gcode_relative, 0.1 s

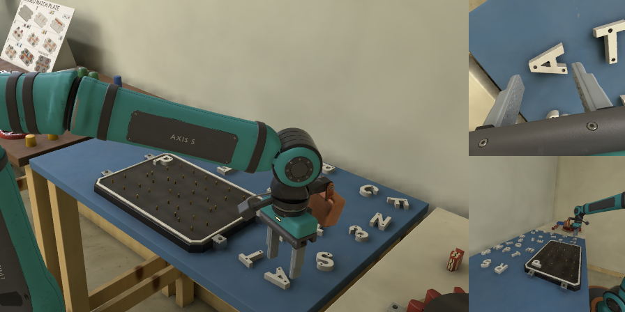R 246 -407 48, 0 0 -100, 60 80 0, 58. Camera -516 -557 652, 85 29 -44, 34 -94 4

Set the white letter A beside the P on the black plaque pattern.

G91 G1 X1.1 Y0.2 Z-6.0
